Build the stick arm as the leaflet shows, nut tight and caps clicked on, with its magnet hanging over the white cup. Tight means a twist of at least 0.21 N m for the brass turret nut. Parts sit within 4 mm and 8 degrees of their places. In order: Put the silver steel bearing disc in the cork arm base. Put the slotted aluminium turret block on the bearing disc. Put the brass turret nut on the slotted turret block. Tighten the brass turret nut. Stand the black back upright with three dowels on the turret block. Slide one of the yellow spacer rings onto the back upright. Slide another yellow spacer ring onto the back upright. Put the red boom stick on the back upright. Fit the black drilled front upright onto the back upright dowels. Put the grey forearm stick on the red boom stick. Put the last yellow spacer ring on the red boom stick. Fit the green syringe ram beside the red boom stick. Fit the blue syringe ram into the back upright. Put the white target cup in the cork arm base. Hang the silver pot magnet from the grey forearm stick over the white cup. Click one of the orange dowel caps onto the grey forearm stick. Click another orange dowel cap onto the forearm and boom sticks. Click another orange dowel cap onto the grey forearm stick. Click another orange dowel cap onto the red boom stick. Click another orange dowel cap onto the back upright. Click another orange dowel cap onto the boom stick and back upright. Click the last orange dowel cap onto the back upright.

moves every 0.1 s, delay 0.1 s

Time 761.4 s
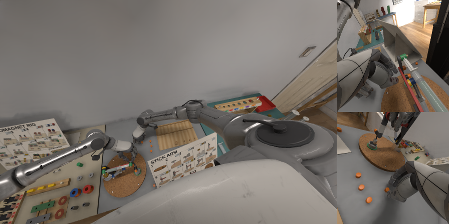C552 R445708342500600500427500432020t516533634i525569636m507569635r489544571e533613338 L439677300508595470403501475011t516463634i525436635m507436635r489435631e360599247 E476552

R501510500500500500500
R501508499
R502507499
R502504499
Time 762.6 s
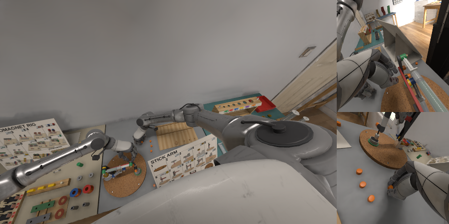C552 R444713342499600500427499432008t516538635i526563636m507562636r489544571e529615335 L439677300508595470403501475011t516463634i525436635m507436635r489435631e360599247 E476552

R502499500t500504499i499497499m500499499
R502497500t501510497i499495498m500498498r500500498
R502495499t501512497r500500497
R501488499t501510497r500500497
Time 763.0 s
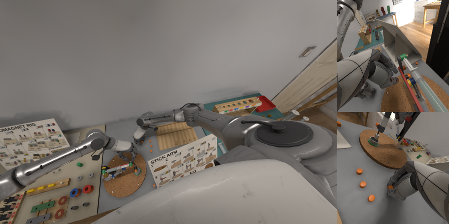C552 R445712342500600500427500432007t517538634i526562635m507561635r489544570e530615335 L439677300508595470403501475011t516463634i525436635m507436635r489435631e360599247 E476552

R501480498t501509498i499494499m500497499r500500497
R502481499t501508497r500500497
R501490499t501509497i498493498m499496498r500500497
Rt501509497r500500497
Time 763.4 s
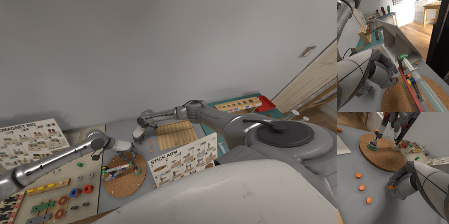C552 R445706342500600500427500432006t517539634i526563636m507561635r489544566e533613338 L439677300508595470403501475011t516463634i525436635m507436635r489435631e360599247 E476552

R501499499t501509497r500501497
Rt501510498r500501497
Rt501510498r500501497
Rt501510497r500501498
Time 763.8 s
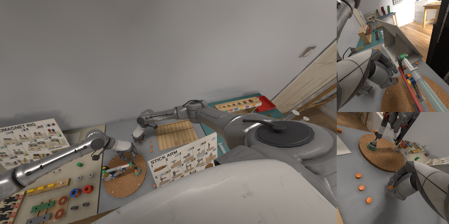C552 R445706342500600500427500432006t517539634i526562636m506560635r489545563e534613338 L439677300508595470403501475011t516463634i525436635m507436635r489435631e360599247 E476552

R500490499502500500500t501510497
R500474499505501500500t500510497r500502499
R499460498508502497500t500509497e511476520
R498455497511502492500t500509497
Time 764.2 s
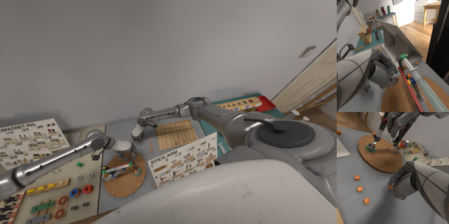C552 R444697342502600507426506433006t517539634i526562636m506560635r489547560e538607343 L439677300508595470403501475011t516463634i525436635m507436635r489435631e360599246 E476552

R496453497513503490500t500510497
R497453497513504491500t500510497
R501451496513503496500t500510497
R507449496512500504500t500510497
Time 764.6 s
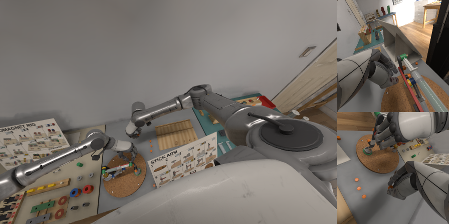C552 R444676342514596526425527440006t517539634i526562636m506560635r489547560e538596350 L439677300508595470403501475011t516463634i525436635m507436635r489435631e360599247 E476552

R511449495511499511500t500510497m500497499
R515452495509498514500t500510497
R516456496508497516500t500510497
R514459497507496517500t500510497
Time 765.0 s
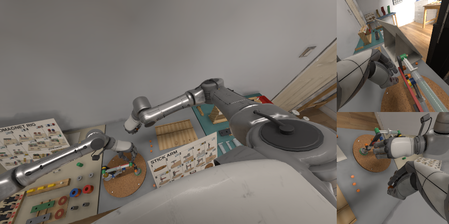C552 R447657341498592539422522442006t517539634i526562636m506560635r489547560e549592352 L439677300508595470403501475011t516463634i525436635m507436635r489435631e360599247 E476552

R514462496506496517500t500510497
R514464496506496517500t499510497
R513467495507496517500t499510497
R513469492508496517500t499510497
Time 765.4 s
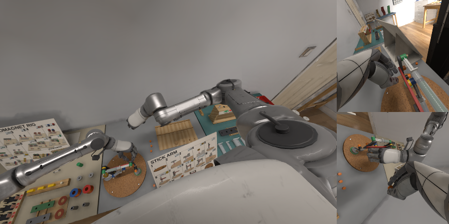C552 R452640340473584546421508439006t517539634i526562636m506560635r489547560e567591350 L439677300508595470403501475011t516463634i525436635m507436635r489435631e360599247 E476552

R512473487509496517500t499510497m501498499
R511477482510497516500t499510497
R510485475512499514500t499510497
R507493467514500513500t499509497
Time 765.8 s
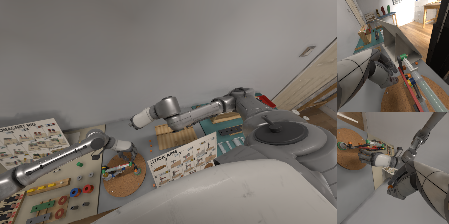C552 R456628332451566557423498436006t517539634i526562636m507561635r489547560e583601339 L439677300508595470403500475011t516463634i525436635m507436635r489435631e359599247 E476552

R504503459516502510500t499509497
R501513453518504506500t499510497
R499521449518505503500t499510497
R497527449516506500500t499510497
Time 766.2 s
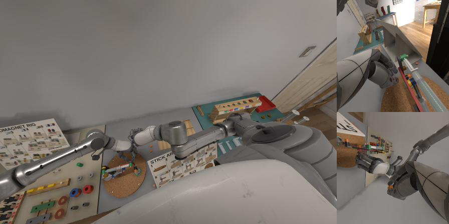C552 R456630317447547571421503439006t517539634i526562636m507561635r489547560e583620323 L439677300508595470403500475011t516463634i525436635m507436635r489435631e359599247 E476552

R495531451515507498500t499509497
R494532453514508497500t499509497
R494533453514508497500t499510497 L500496502501500500500
R494534454514508496500t499510497e484521443 L499490506502500501500
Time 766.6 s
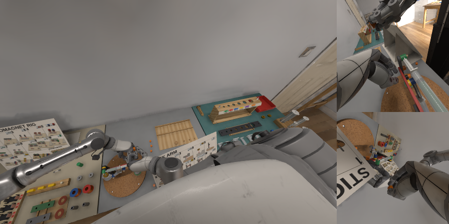C552 R455643298457532584415518450006t517539634i526562636m507561635r489547560e576640295 L439677300508595470403501475011t516463634i525436635m507436635r489435631e360599247 E476552

R494535455515508496500t499510497e482515449 L499481506504500501500
R493535457515508497500t499509497e481512455 L501471503506500502500
R492533464516507498500t499509497e478509464 L502471498506500502500
R491530475516506498500t499509497e476506477 L503481493504500501500
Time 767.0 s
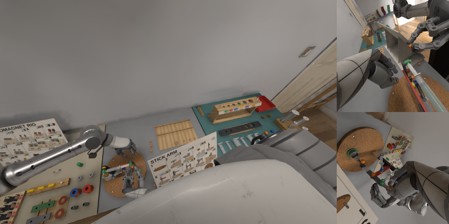C552 R452657280470514594411532467006t517539634i526562636m507561635r489547560e568647272 L439667303506597477403500475011t516463634i525436635m507436635r489435631e357595247 E476552

R491522492512504499500t499509497 L503491490502500501500
R493510510506502500500t499510497 L504497490
R496502516t499509497 L504500492
R500500509t499509497
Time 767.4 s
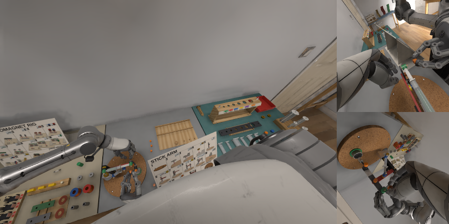C552 R448664280475499597410537477006t517539634i526563636m507561635r489547560e560649268 L440664299505598480403500475011t516463634i525436635m507436635r489435631e355593244 E476552

Rt499509497
Rt499509497
Rt499509497
Rt499509497
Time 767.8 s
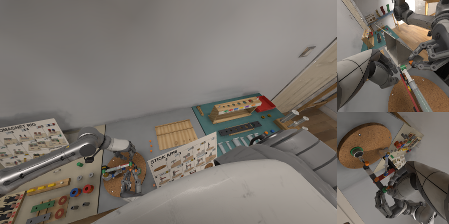C552 R448664280475500597410537477006t517539634i526562636m507561635r489547560e560649268 L440664299505598480403500475011t516463634i525436635m507436635r489435631e355593243 E476552

R501499500t499509497 L501499500
Rt499509497
Rt499509497
R501500502t499509497 L501499498
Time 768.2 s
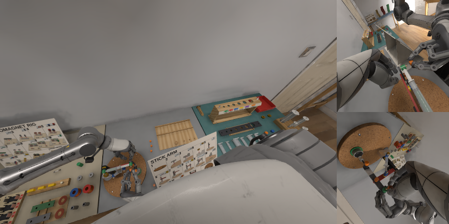C552 R448664280475500597410537477006t517539634i526562636m507561635r489547560e560649268 L440664299505598480403500475011t516463634i525436635m507436635r489435631e355593243 E476552

R500501507t499509497 L502499496
R500502509500501499500t498509497 L502499496
Rt498509497
R501500501500500500500t498509497 L502499499
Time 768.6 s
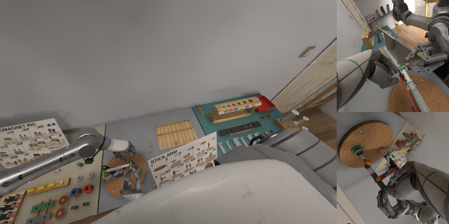C552 R448665283476500597410538478006t517539634i526562636m507561635r489547560e560649269 L440664298505598480403500475011t516463634i525436635m507436635r489435631e355593243 E476552

R500500500t498509497
Rt498509497
R501498500t498509497
Rt498509497
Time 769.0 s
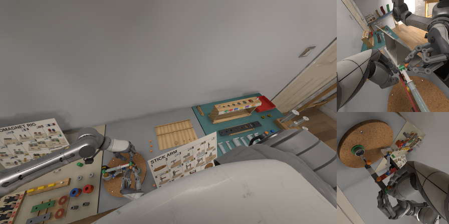C552 R447665283476500597410538477006t517539634i526562636m507561635r489547560e560649270 L440664297505598480403500475011t516463634i525436635m507436635r489435631e355593243 E476552

R502498500t498509497
R503499500t498509497
R503500500t498509497
R502501500t498509497
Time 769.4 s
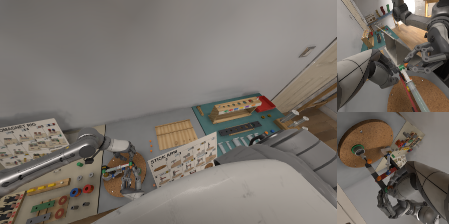C552 R448665283476500597410538477006t517539634i526563636m507561635r489547560e560649270 L440664298505598480403500475011t516463634i525436635m507436635r489435631e355593243 E476552

R501501500t498509497
R500500501t498509498m499498500
Rt498509498
R500499500t498509497
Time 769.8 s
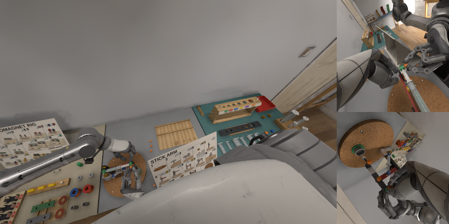C552 R447665284476500597410538477006t517539634i526563636m506561635r489547560e560649270 L440664298505598480403500475011t516463634i525436635m507436635r489435631e355593243 E476552

R501498500t498509497m500498499
Rt498509497
R501499501t498509497
Rt498507498
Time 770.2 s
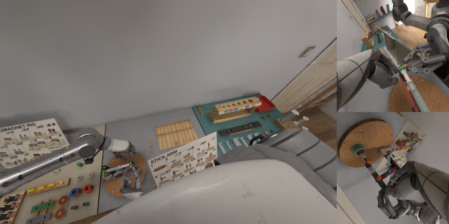C552 R447665284476500597410538477006t517539634i526563636m506560635r489547560e560649270 L440664298505598480403500475011t516463634i525436635m507436635r489435631e355593243 E476552

Rt498507498m500499500
Rt498507498
Rt498508498i499494498
Rt497506498i499495498
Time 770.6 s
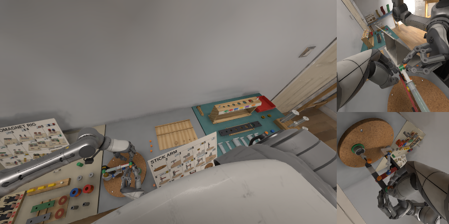C552 R447665284476500597410538477007t517539634i526562636m506561636r489547560e560649270 L440664298505598480403500475011t516463634i525436635m507436635r489435631e355593243 E476552

Rt497506498m500499499r500499501
Rt497506498
Rt498512496i499492497m500497498r500499502
R501500501t499519493i498489496m500494497 L501499498
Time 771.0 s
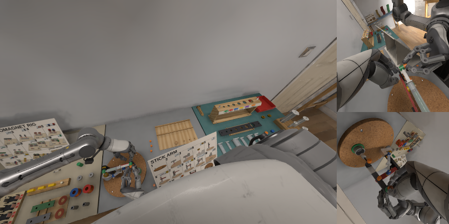C552 R447665284476500597410538477006t517539634i526562635m506560635r489546561e560649270 L440664297505598480403500475011t516463634i525436635m507436635r489435631e355593243 E476552

R501500502t499521492i498488496m500493497r499500500
R501499502t499520492i497488496r500501499 L502499498
R501499503t499520492r500501498 L503499497
R500499503t499523491i496486495m499492497 Li500499500
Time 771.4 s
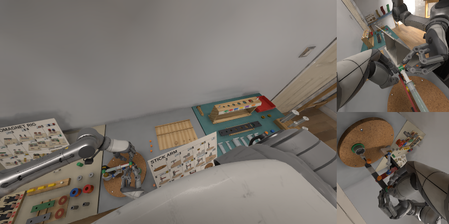C552 R447665285475500597410538477004t517540634i527562636m507559635r489546561e560649271 L440664297505598480403500475010t516463634i525437635m507436635r489435631e355593242 E476552

R500500504t500525489i496484493m499491496 L502500496
R500500505t500528488i496482493m499490495 L503500495
R500499505t500528488m500492496 L503500494i501498501
R500499505t500527488 L503500494
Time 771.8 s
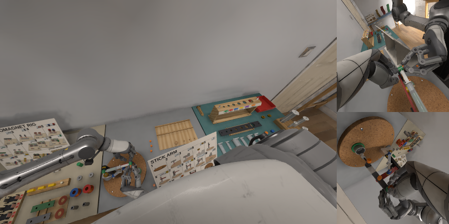C552 R447665286475500597410538477000t517542633i527561635m506555633r489547560e560649271 L440664297505598480403500475010t516463634i524438635m507436635r489435631e355593242 E476552

R500500505t500526488i495484493m501496499 Li501497501
Rt500526488
Rt500526488i494483492m500497499 Li502496501
Rt500526488 L503500495499501499500
Rt499526488
